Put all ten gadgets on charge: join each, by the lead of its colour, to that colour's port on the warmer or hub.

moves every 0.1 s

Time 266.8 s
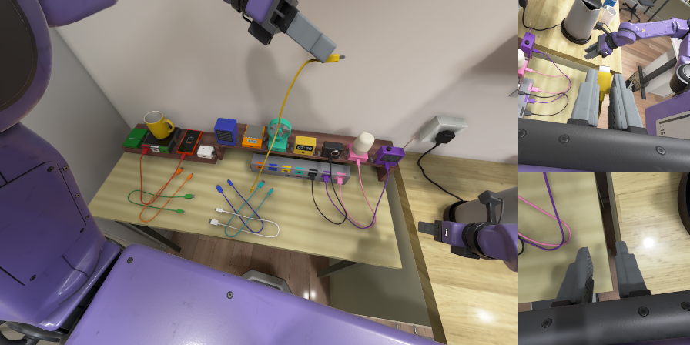C557 R621633291507590543599500485028e629558189 L533537331584543467480467408016e467502269 E516557

L537492514499485492500e470495510
L536492513499484492500e468496511
L537491513499482491500e469497511
L537489511499480490500e472498509
L536487510500479489500e474498507
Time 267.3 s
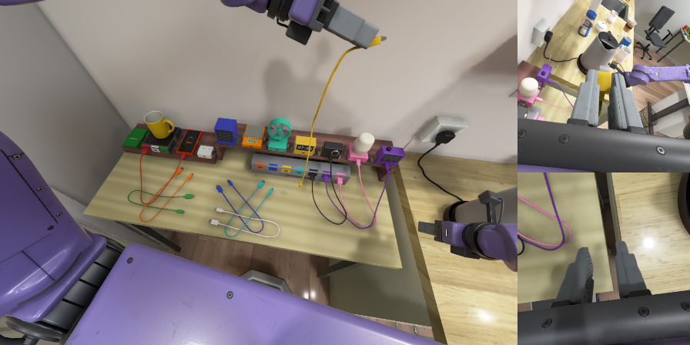C557 R621633291507590543599500485028e629558188 L549534337594532486497466406016e455500273 E516557

L532486506501479489500e474499506
L526486502501481490500e470502510
L518487499501483491500e465505516
L511486496501485491500e461509521
L505486495502487492500e460513525
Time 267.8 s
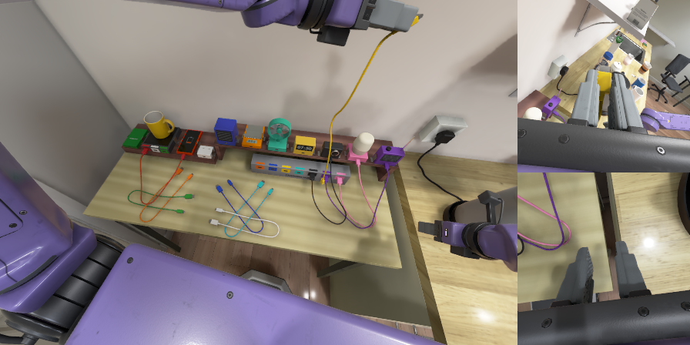C557 R621633291507590543599500485028e629558189 L559528338598518511517467407016e443501278 E516557

L501487494502490493500e463516527
L498488494502492494500e469516525
L497491495501494496500e477514519
L497494496501496497500e485509512
L498496497501497498500e491505506
